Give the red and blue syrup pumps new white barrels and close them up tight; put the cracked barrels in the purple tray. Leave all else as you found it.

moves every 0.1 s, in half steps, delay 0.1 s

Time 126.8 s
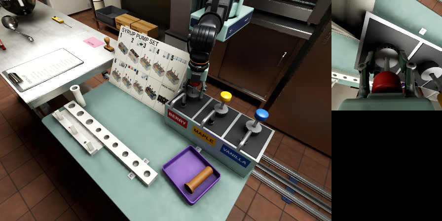C548 R528622381500600500591500458061e537564405

R500500500500642500500
R500500500500648500500
R500500500500650500500
R500500500500650500500
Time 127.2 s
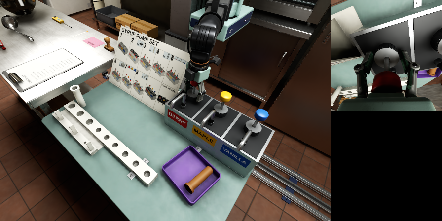C548 R528622381500600500540500409061e537564404

R500500500500652500500
R500500500500652500500
R500500500500652500500
R500500500500652500500
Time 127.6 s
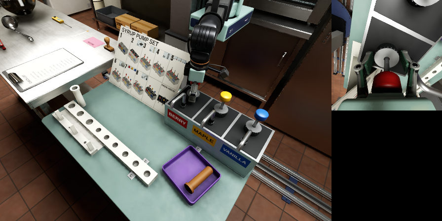C548 R528622381500600500446500416061e537564404

R500500500500652500500
R500500500500646500500
R500500500500626500500
R500500500500600500500
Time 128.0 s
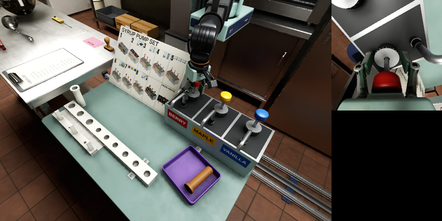C548 R528622381500600500401500484061e537564404

R500500500500562500500
R500500500500526500479
R500500500500484500500
R500500500500450500500
